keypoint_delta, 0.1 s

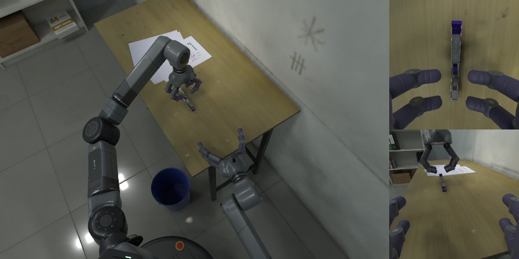R 33 994 494, -31 23 92, 95 0 32, 151, tips 22 -87 176, 22 88 176, -22 88 176, -22 -88 176. L -126 1011 770, -1 100 5, 85 -2 52, 36, tips 22 27 156, 22 -28 156, -22 -27 156, -22 28 156. Camera 1083, -7 87 49, 100 8 0

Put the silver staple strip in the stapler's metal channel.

R500500500i500500500m500501499r500500500 L488480469513491528506502524t500501501i500500500m500499501r500500501
